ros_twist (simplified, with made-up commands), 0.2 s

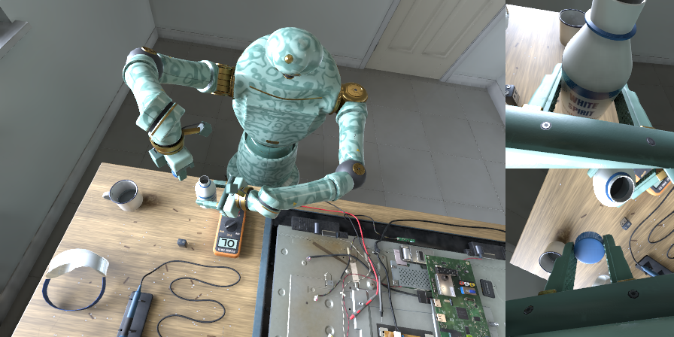R 578 -265 285, -1 -2 -100, 68 73 -2, 32. L 573 -204 158, -15 -91 -38, -99 17 -1, 57. Camera 894 -74 878, -51 0 -86, -13 99 8

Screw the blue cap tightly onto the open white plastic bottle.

right_twist: {linear: {x: -0.004, y: 0.108, z: 0.004}, angular: {x: -0.01, y: 0.01, z: 0.69}}
right_gripper: {position: 0.025}
left_twist: {linear: {x: 0.000, y: 0.000, z: 0.000}, angular: {x: 0.00, y: 0.00, z: 0.00}}
left_gripper: {position: 0.048}
